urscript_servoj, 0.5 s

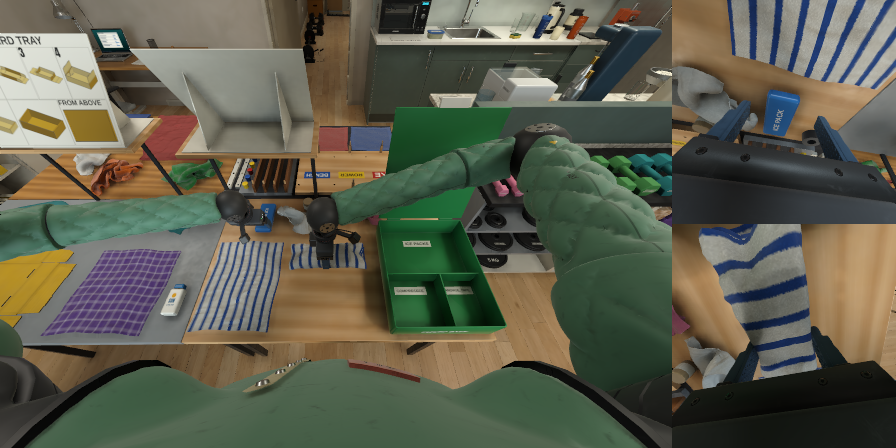R joints 81 26 -109 125 67 -77 14, 501 34 128, 2 0 -100, -100 0 -2, 68. L joints 65 64 -95 123 43 -66 71, 648 304 94, 37 0 -93, 0 100 1, 90. Torso joints 832. Base. Head 0 52. Camera 139 4 763, 61 0 -79, 0 -100 0
servoj([1.4077, 0.4516, -1.8999, 2.1879, 1.1769, -1.3426, 0.2416]) # right
rq_move(97) # right
servoj([1.1409, 1.1100, -1.6536, 2.1466, 0.7560, -1.1449, 1.2350]) # left
rq_move(47) # left
set_torso([0.832])
set_base([0.000, 0.000, 0.0000])
set_head([0.0017, 0.9063])

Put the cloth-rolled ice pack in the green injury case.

servoj([1.4227, 0.4730, -1.8933, 2.2064, 1.1839, -1.3500, 0.2347]) # right
rq_move(111) # right
servoj([1.1406, 1.1109, -1.6537, 2.1460, 0.7563, -1.1434, 1.2342]) # left
set_base([0.000, 0.000, 0.0003])
set_head([0.0001, 0.9045])
